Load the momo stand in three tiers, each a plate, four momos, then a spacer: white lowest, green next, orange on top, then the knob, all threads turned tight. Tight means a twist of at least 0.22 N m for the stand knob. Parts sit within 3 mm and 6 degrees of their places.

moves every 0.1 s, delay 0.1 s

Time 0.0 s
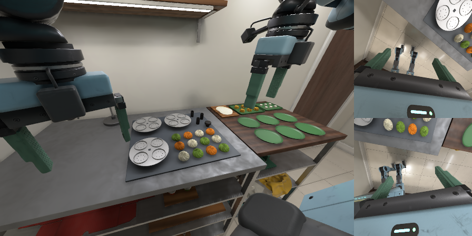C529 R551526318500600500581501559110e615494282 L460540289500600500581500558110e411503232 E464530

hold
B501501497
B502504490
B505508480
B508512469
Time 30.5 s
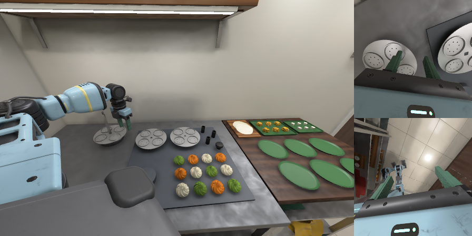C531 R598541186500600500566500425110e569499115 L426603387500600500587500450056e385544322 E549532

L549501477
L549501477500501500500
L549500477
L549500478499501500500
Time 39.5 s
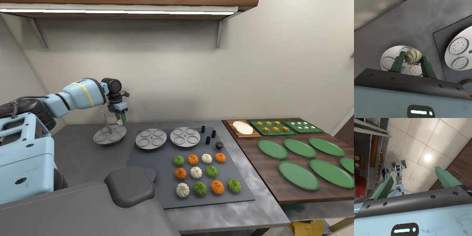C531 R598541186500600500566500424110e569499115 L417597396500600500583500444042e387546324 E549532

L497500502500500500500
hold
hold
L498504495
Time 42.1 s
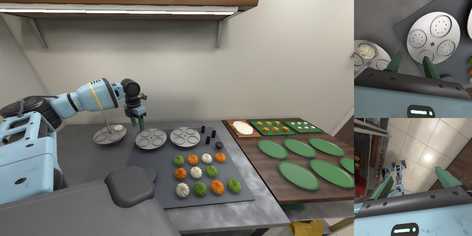C531 R598541186500600500566500424110e569499115 L450595377499600500580501441054e391546328 E549532

L552505479499501499500
L551505480499502499500
L551505480500502500500
L552505480500502500500e535503520
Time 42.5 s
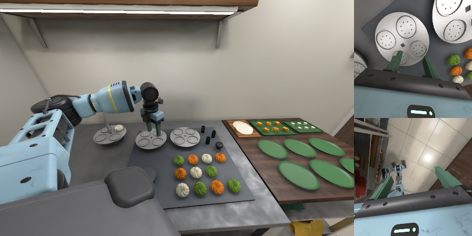C531 R598541186500600500566500424110e569499115 L472597368500600500579500439054e402548336 E549532

L552505479
L552504479500501499500
L551506479500502500500
L552506480500502500500
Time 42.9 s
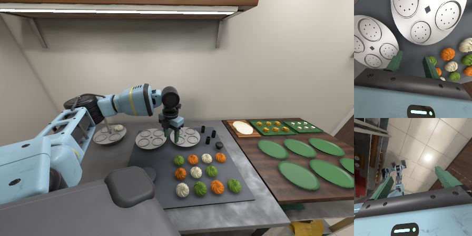C531 R598541186500600500566500425110e569499115 L494599359500600500578500437054e419550345 E549532

L552505480500502500500
L552505479e549504506
L551505480500501499500e548502503
L548505481500502499500e547503500
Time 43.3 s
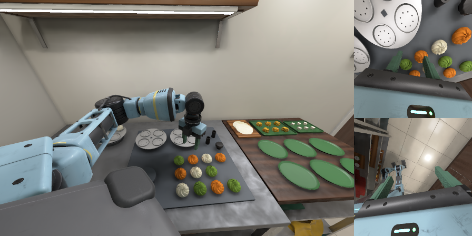C531 R598541186500600500566500425110e569499115 L517602350499600500576501435054e441553349 E549532

L536504485e535501499
L523501491e523501498
L511501496e511501499
L503500499
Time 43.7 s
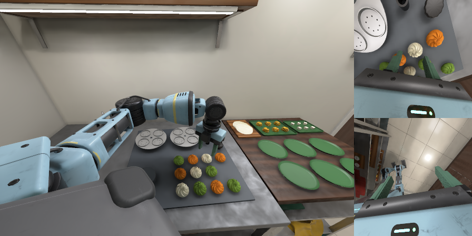C531 R598541186500600500566500425110e569499115 L533603344499600500575500434054e456553348 E549532

hold
hold
hold
hold
L500506499
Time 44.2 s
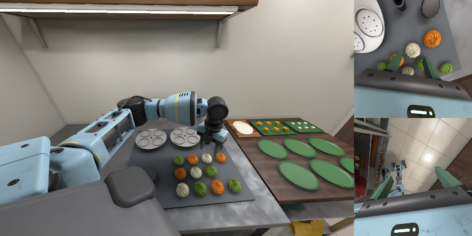C531 R598541186500600500566500425110e569499115 L534603343500600500575500434054e457553348 E549532

L500513499
L500521499
L500525499501500500497
L500521500
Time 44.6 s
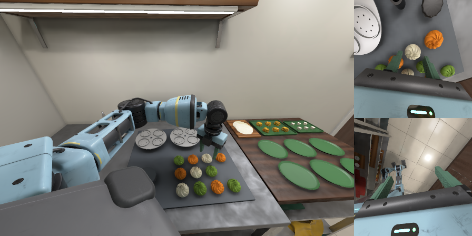C531 R598541186500600500566500424110e569499115 L534608343500600500575500434054e457555348 E549532

L500514500500500500497
L499507500
L499503500500500500497
hold
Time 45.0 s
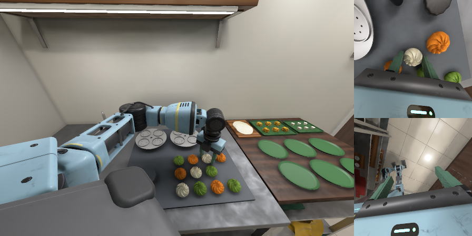C531 R598541186500600500566500424110e569499115 L534615343500600500575501433048e457558348 E549532

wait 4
L500500500500500500497
L500500500500500500496
L500500500500500500509
L500500500500500500497
hold
hold
L500500500500500500496
L500500500500500500509
L500500500500500500497
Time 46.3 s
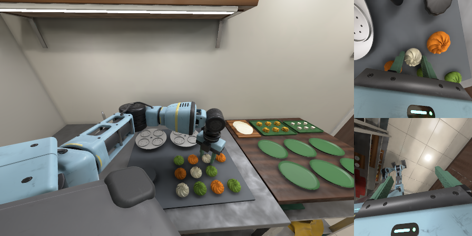C531 R598541186500600500566500424110e569499115 L534615343500600501575500434042e457558348 E549532

L500500500500500500496
L500500500500500500509
L500500500500500500497
hold
L500500500500500500509
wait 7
L500492500
L499484500
L492479500500502500500
L482478500500503500500
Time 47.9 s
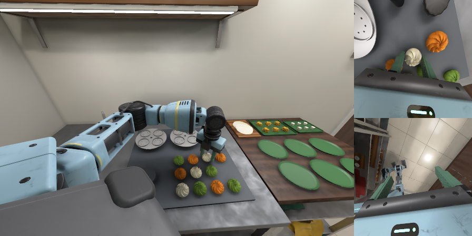C531 R598541186500600500566500425110e569499115 L533611343500600501575501434042e457557348 E549532

L468477501500504500500
L457478501500505500500e460488501
L452478501500506501500e455486499
L450478500499506501500
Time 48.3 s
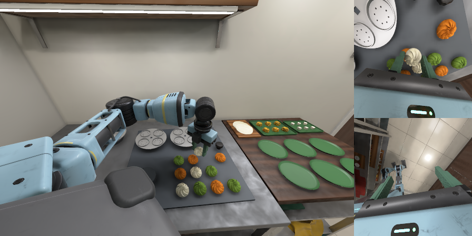C531 R598541186500600500566501425110e569499115 L521602343500600501571501429042e444553349 E549532

L450479500499506501500
L450478500500507500500
L449478500500507500500
L449478500500506501500
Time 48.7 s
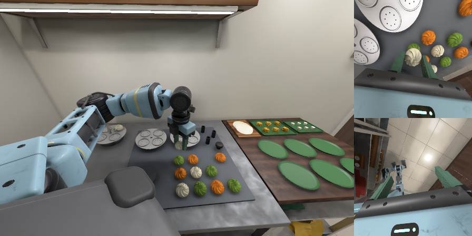C531 R598541186500600500566501425110e569499115 L499592343500600501563500423042e423548346 E549532

L450479500499506501500
L450479501499507501500
L450478501500507500500
L451478500500506500500
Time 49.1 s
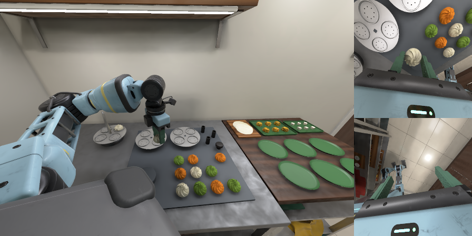C531 R598541186500600500566501424110e569499115 L477583343500600500555500417042e403546337 E549532

L450478500500506501500
L450478500500506501500
L450479500500507500500
L450479500499507500500e472497466
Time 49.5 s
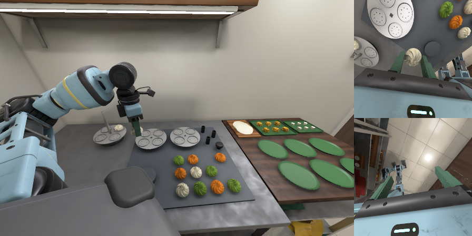C531 R598541186500600500566501424110e569499115 L456573343500600501547501412042e386545323 E549532

L450479501499506501500e473489463
L450481502500506501500e475482459
L449488505500507500500e478480456
L449495509500507500500e481476454
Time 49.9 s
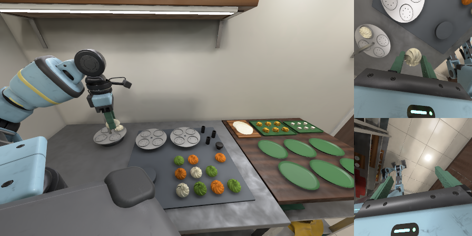C531 R598541186500600500566500424110e569499115 L434565344500600500538500408042e374541307 E549532

L451507514500507500500e488474460
L457519519501506501500e494474468
L463530523501505501500e498482482
L469536526501505500500e500496496
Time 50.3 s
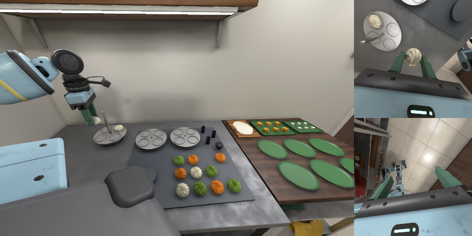C531 R598541186500600500566500424110e569499115 L413567350500600499529499404042e369530290 E549532

L473540527501504500500e500506505
L475542526500504500500e501510510
L477541525500504500500e502511513
L479539524501504500500
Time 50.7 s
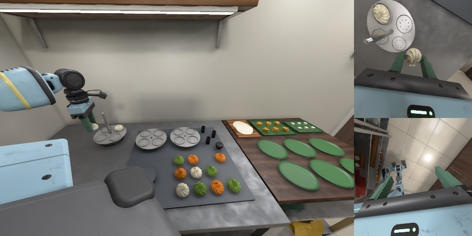C531 R598541186500600500566500424110e569499115 L400583361500600499523499403042e369531290 E549532

L484530519501503501500
L491520512
L497510506500501500500
L500503502
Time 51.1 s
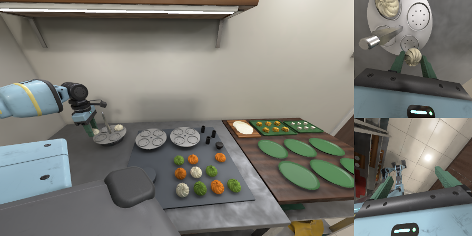C531 R598540186500600500566500425110e569499115 L392596368499600500519500402042e370534295 E549532

hold
hold
L504505504
L507510507
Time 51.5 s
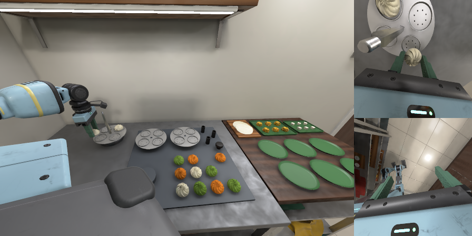C531 R598541186500600500566500425110e569499115 L392597369500600500519500402042e370534296 E549532

L507516508
L506519506
L504516503
L501509501500500500512
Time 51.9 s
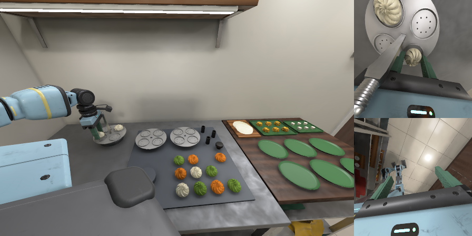C531 R598541186500600500566500425110e569499115 L395604372500600500518500402042e371536300 E549532

hold
L500501500
hold
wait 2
L500492500
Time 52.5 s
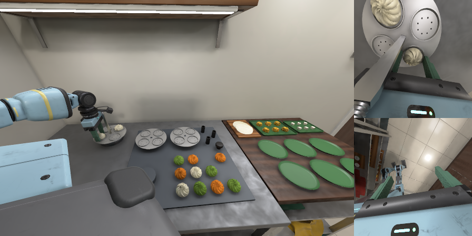C531 R598541186500600500566500425110e569499115 L395606372500600500518500402054e372536300 E549532

L500484500
L500477500
L500472499e498499496
L500470498
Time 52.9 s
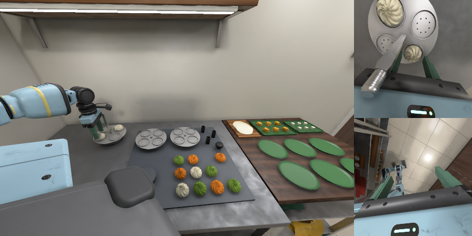C531 R598541186500600500566500425110e569499115 L395600372500600500518500402054e371535300 E549532

L502471498
L508475493500502500500
L516480486500504500500
L526489477500507500500
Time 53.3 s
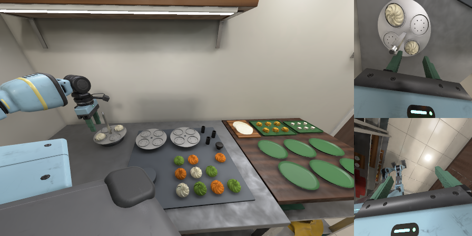C531 R598541186500600500566500424110e569499115 L397588371500600500517500402054e371534298 E549532

L534499471500509500500
L540505470500509500500e497502493
L544507472500510500500e500504501
L546509475500510500500e503503508
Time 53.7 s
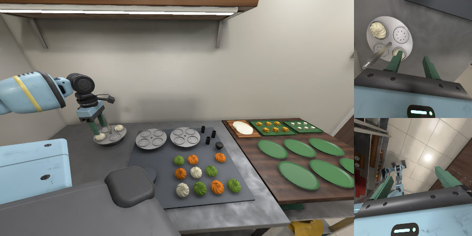C531 R598541186500600500566500424110e569499115 L411586359499600501506501400054e370533294 E549532

L548509479499510500500e505504516
L550509482499511500500e510504525
L550508485500511500500e512506529
L550509486500510499500e518508534
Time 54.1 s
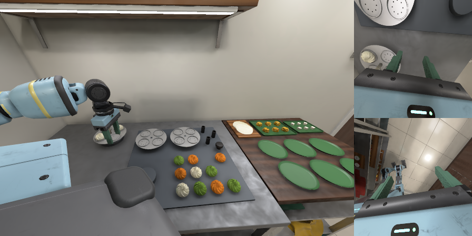C531 R598541186500600500566500425110e569499115 L431589350499600500490500401054e372534301 E549532

L550508486500510499500e521512537
L551508486499510500500
L551508487500510500500
L550509487500511500500
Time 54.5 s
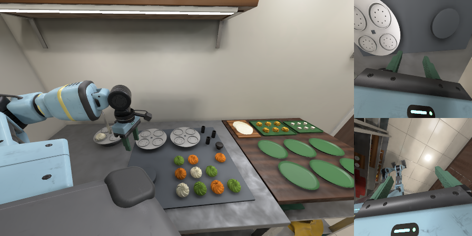C531 R598541186500600500566500424110e569499115 L453593343499600500475500403054e381539317 E549532

L550508487500511500500
L551508486500510500500
L551509486500510499500
L551508486500510499500
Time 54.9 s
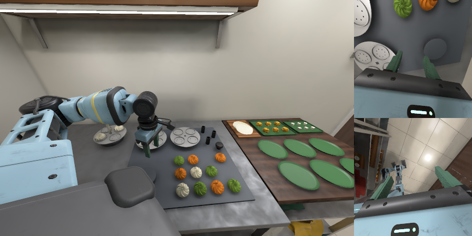C531 R598541186500600500566500424110e569499115 L475597337499600501460500409054e399548334 E549532

L550508487500510500500
L551508487500511500500e556517520
L551508486500511500500
L549508487500510500500
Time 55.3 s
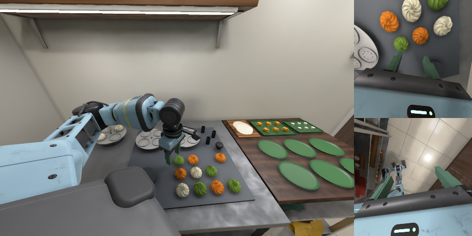C531 R598541186500600500566500424110e569499115 L497600331499600501446500416054e423557345 E549532

L545508488500509499500
L534505490500507499500
L522503493500505500500
L510502497
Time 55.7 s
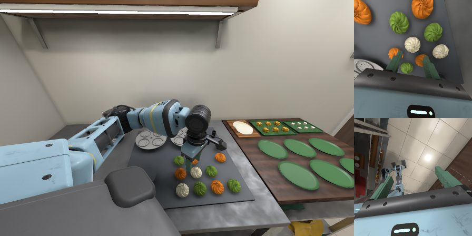C531 R598541186500600500566500424110e569499115 L516603326499600501435500424054e444562348 E549532

L503501500
hold
hold
L500506499
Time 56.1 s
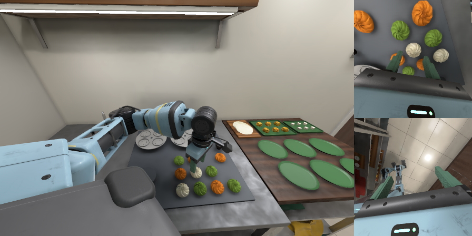C531 R598541186500600500566500424110e569499115 L519604325499600501433500425054e447563348 E549532

L499513499
L499520499499500499500
L500524500499500499497
L500521500500500500500
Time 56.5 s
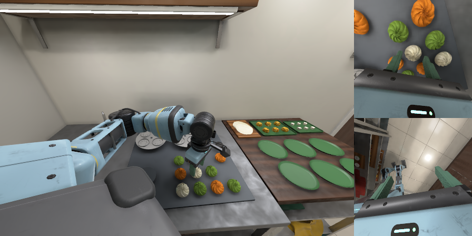C531 R598541186500600500566500424110e569500115 L519610325500600500433500425054e446565347 E549532

L500514500501500500497
hold
L500502500500500500497
hold
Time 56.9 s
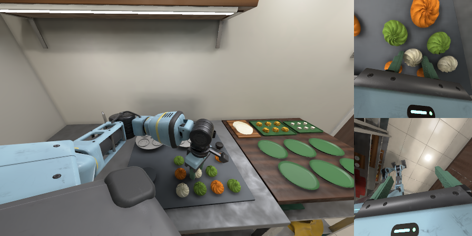C531 R598541186500600500566500424110e569500115 L519615325500600500433500425047e445568347 E549532

hold
hold
hold
hold
L500500500500500500497
L500500500500500500496
L500500500500500500509
L500500500500500500497
L500500500500500500509
hold
L500500500500500500509
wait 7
L500493500
L498485501
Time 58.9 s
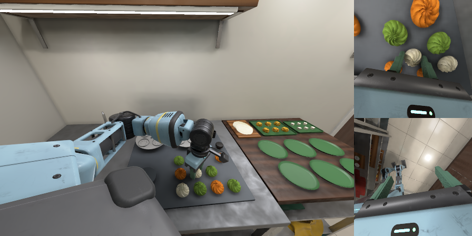C531 R598541186500600500566500424110e569499115 L519615325500600500433500425044e445568347 E549532

L492479504
L483478507e482484503
L471480513
L460481518
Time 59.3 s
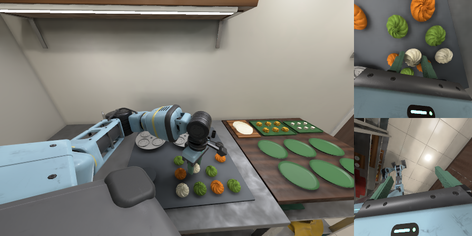C531 R598541186500600500566501424110e569499115 L515607326500600500433500425044e442563348 E549532

L455485520
L452489521
L451492521
L452495521
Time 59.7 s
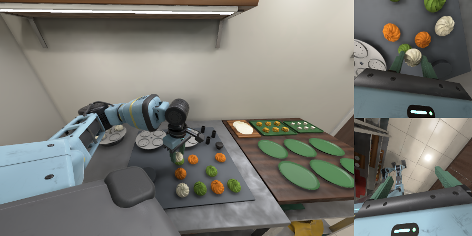C531 R598541186500600500566501424110e569499115 L496600335500600500433500425044e421556345 E549532

L451497522
L451498522
L451498522
L452498522
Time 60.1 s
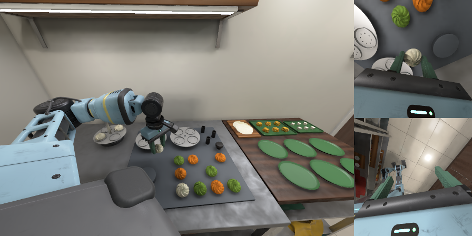C531 R598541186500600500566501424110e569499115 L475599344500600500433500425044e399548334 E549532

L452499522e467483469
L451499521e473485470
L451499522e476487471
L451499522e481489474
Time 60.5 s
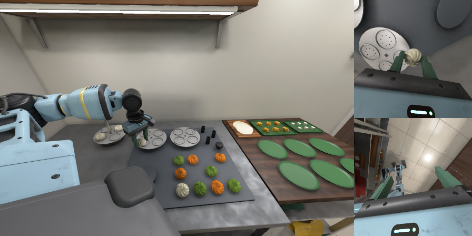C531 R598541186500600500566501424110e569499115 L454598354500600500433500425044e384540321 E549532

L452499522500500500500
L451499521
L453498521
L456499519
